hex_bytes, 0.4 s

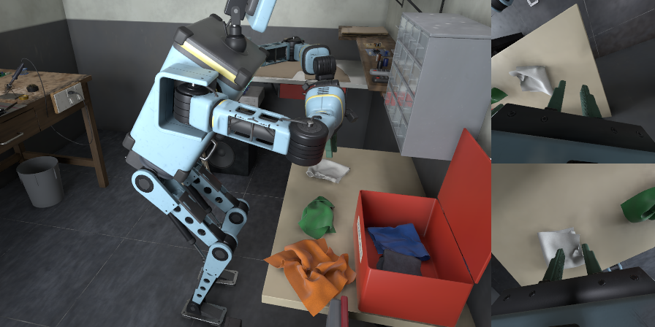R 291 555 1081, 16 99 -5, -51 4 -86, 34. L 322 538 1320, 12 97 -23, 76 6 64, 29. Base. Camera 672, 0 49 87, 100 0 0

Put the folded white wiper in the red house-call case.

73A5208F871381B82FB1398F9567C6826811985BC7800800800
